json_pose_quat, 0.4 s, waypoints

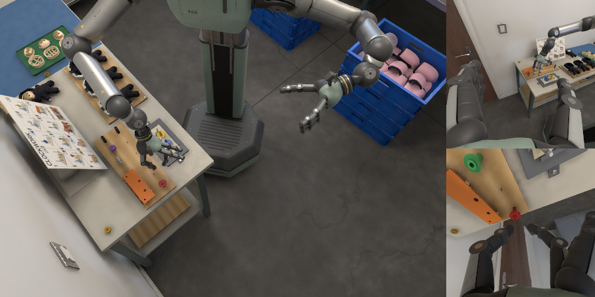R 583 -116 925, 31 27 -91, -56 83 5, 22, tips 0 -21 145, 23 102 130, 0 19 147, -23 99 132. L 437 344 1271, 52 -82 -25, -86 -51 -10, 126, tips 0 76 145, 23 -74 147, 0 -74 147, -23 -74 147. Base. Camera 1028 262 2175, -41 -10 -91, -21 98 -1
{"right": {"position": [0.583, -0.116, 0.925], "rotation": [0.192, -0.279, 0.937, 0.085], "gripper": 0.022, "thumb": [0.000, -0.021, 0.145], "index": [0.023, 0.102, 0.130], "middle": [0.000, 0.019, 0.147], "ring": [-0.023, 0.099, 0.132]}, "left": {"position": [0.437, 0.344, 1.271], "rotation": [0.267, 0.671, -0.417, 0.551], "gripper": 0.126, "thumb": [0.000, 0.076, 0.145], "index": [0.023, -0.074, 0.147], "middle": [0.000, -0.074, 0.147], "ring": [-0.023, -0.074, 0.147]}, "base": [0.000, 0.000, 0.000]}

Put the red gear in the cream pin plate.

{"right": {"position": [0.629, -0.101, 0.881], "rotation": [0.200, -0.282, 0.935, 0.077], "thumb": [0.000, -0.020, 0.145], "index": [0.023, 0.102, 0.129], "ring": [-0.023, 0.104, 0.128]}, "left": {"position": [0.438, 0.345, 1.270]}}
